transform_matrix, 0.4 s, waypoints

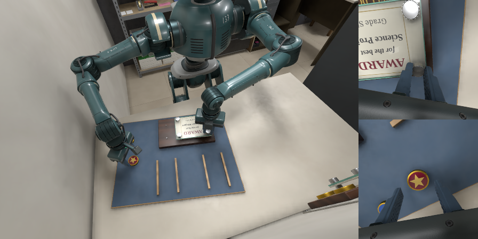R 421 -468 61, 0 0 -100, 87 -48 0, 57. L 414 -113 67, 0 0 -100, 51 86 0, 20. Base. Camera 757 -296 685, -58 10 -81, 28 96 -8
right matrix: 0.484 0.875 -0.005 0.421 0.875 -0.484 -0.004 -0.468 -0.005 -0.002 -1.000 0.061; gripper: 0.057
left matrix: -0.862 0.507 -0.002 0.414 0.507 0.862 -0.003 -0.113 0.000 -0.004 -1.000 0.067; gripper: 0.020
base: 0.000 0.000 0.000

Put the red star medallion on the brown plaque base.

right matrix: 0.485 0.875 0.003 0.421 0.875 -0.485 0.000 -0.467 0.002 0.003 -1.000 0.038
left matrix: -0.860 0.511 -0.002 0.414 0.511 0.860 -0.003 -0.113 0.001 -0.004 -1.000 0.067; gripper: 0.000
